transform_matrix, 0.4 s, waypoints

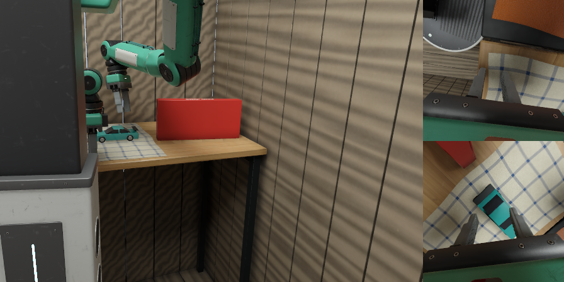R 595 -119 110, -19 -15 -97, -93 35 13, 56. L 346 -34 30, -1 -1 -100, 98 21 -1, 28. Base. Camera -715 -153 373, 94 -21 -28, -20 -98 5
right matrix: -0.325 -0.926 -0.193 0.595 -0.923 0.355 -0.149 -0.119 0.207 0.130 -0.970 0.110; gripper: 0.056
left matrix: -0.207 0.978 -0.007 0.346 0.978 0.207 -0.008 -0.034 -0.006 -0.009 -1.000 0.030; gripper: 0.028
base: 0.000 0.000 0.000

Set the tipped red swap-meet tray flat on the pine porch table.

right matrix: -0.740 -0.485 -0.466 0.623 -0.475 0.867 -0.147 -0.185 0.476 0.112 -0.872 0.129; gripper: 0.040
left matrix: -0.207 0.978 -0.008 0.346 0.978 0.207 -0.007 -0.034 -0.005 -0.009 -1.000 0.030
